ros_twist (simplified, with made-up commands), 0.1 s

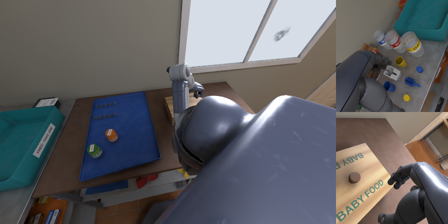R 261 -576 208, -2 -2 -100, -32 -95 3, 56, tips 15 11 124, 24 82 125, 7 82 126, -10 40 66, -22 39 59. L 429 355 346, 0 0 -100, -99 -15 0, 96, tips 15 12 123, 21 -106 124, 4 -106 125, -13 -107 122, -28 -104 102. Base. Head -56 47. Camera 77 -66 663, 38 -56 -73, -83 -56 0

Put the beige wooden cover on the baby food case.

finished: true
